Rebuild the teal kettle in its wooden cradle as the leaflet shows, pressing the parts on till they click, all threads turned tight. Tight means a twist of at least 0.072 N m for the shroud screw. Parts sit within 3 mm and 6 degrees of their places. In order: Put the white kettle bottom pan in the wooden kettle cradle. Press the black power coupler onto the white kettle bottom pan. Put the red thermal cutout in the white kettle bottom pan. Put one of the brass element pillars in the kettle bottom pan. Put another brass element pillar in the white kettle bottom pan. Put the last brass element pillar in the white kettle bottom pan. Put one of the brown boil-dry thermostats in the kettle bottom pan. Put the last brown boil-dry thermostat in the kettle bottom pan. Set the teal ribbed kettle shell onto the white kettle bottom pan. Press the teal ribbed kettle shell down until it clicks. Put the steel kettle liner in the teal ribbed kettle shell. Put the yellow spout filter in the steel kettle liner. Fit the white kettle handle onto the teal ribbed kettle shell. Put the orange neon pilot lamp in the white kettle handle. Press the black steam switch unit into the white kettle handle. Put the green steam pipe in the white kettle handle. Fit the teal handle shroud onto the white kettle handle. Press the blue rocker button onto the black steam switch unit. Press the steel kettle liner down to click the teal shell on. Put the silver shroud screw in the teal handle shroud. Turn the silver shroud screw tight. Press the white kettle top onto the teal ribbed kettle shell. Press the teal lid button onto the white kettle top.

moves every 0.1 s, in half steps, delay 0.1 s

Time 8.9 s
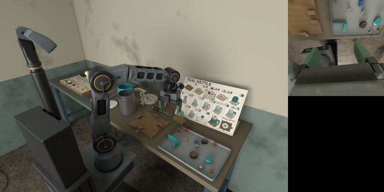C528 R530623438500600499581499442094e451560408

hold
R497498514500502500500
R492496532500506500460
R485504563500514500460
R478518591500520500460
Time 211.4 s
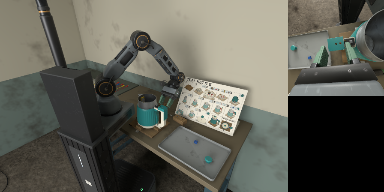C528 R524631466453571448426500567050e492534476

R522466482510498493481
R551504461522496485500
R576542441532494479500
R586568434534492474500
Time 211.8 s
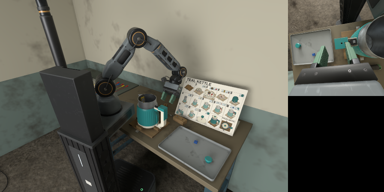C528 R530626462458578454425498566047e489530471

R582580438532492473500
R579588444531492474500
R577592445529494476500
R574596445529494476500
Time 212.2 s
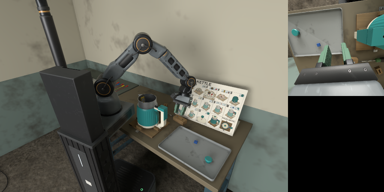C528 R547641448475593473421497562031e498537461

R571596448528492477500
R567598449526492476500
R561598454522494477500
R545584466516496482500
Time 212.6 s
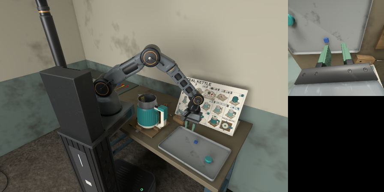C528 R561661437491599491418498557031e507551450

R528562480512496489500
R513532493
R504512499
hold
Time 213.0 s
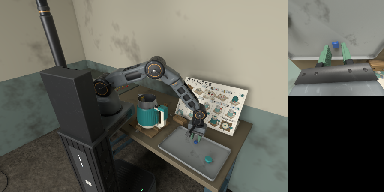C528 R568675432500600500416500555031e512563445

hold
hold
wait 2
R501512501
R506526503
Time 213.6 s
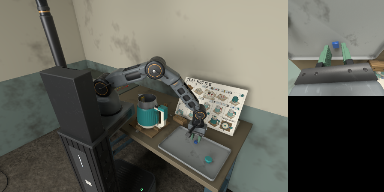C528 R568675432500600500416500555031e512564445

R506530503
R501524501
R500514500499500499500
hold
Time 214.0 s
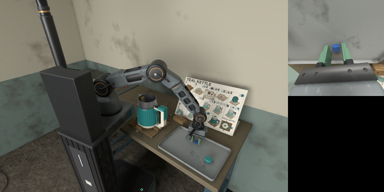C528 R569680433500600500416500555031e513568445

hold
R499498501500500500469
hold
R500500500
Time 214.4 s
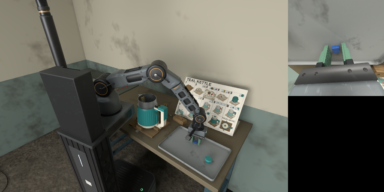C528 R569681433500600500416501555030e513568445

hold
hold
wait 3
R500490500
R500478500
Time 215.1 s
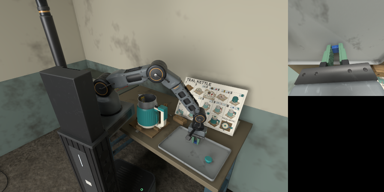C528 R569681433500600500416500555018e513568445

R499462501500496500500
R493446504500486500500
R481420512500456500500
R468400521500426500500
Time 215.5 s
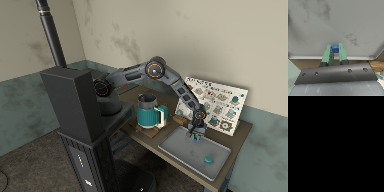C528 R568671433501600500412501548018e510557446

R459404527499410501500
R456420529500402503500
R458434531500400503500
R456442529500400500500
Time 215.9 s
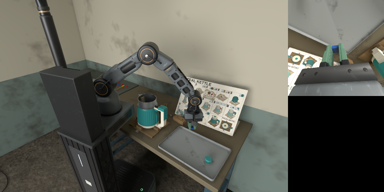C528 R561654438501600499400500493018e502544449

R456448529500398500500
R456452529501398501500
R458456528500400503500
R458460528499400501500
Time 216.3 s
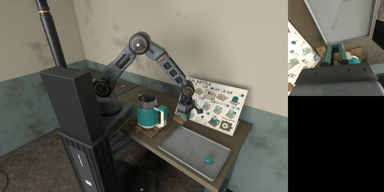C528 R552643444500600500431500427018e493532453

R456462529500400500500
R456466529500400500500
R458468528500400500500
R458470528500400500500
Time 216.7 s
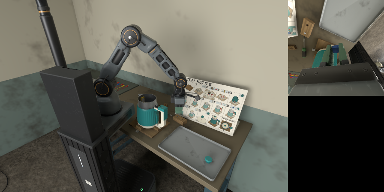C528 R543635450500600500498500400018e483524456

R458472528500400500500
R456474529499400501500
R456476529499400501500
R456478529501400501500
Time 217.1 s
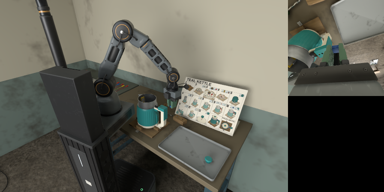C528 R534629457501600499565499424018e473519459

R458482528501400501500
R458484528500398500500
R458490528500398500500
R456494529500400500500
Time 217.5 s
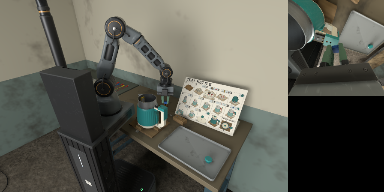C528 R523624464500600500600500498018e462514462

R458502528500400500500
R461512528500406500500
R469526520500428503500
R480532513500452503500
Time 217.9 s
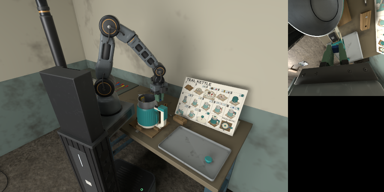C528 R516625469500600500582500557018e458513463

R491524505500478500500
hold
R500500500
R501498501500500500500
